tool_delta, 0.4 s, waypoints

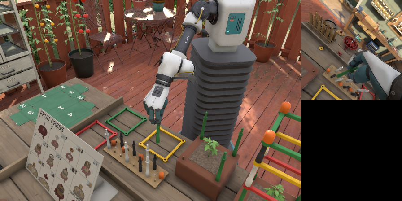R 31 575 653, 0 100 -2, -50 -2 -87, 6, tips 15 36 124, 24 57 125, 7 56 125, -10 42 56, -22 41 51. Base. Camera 869, 0 59 81, 100 0 0

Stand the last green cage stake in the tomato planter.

R595485510499501492494t501510497i499495498m500497499r500500501l500500500 B500500500
